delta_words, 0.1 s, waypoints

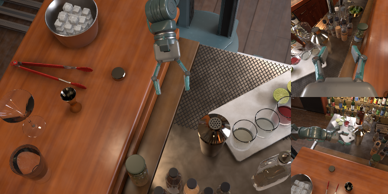R -6 1068 530, 11 46 -88, -99 6 -9, 70. Base. Camera 1296, -7 90 43, 100 8 0

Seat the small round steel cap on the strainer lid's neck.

R left 52 down 16 away 37 tipaway 10 cw 6 tipleft 1 B500500500
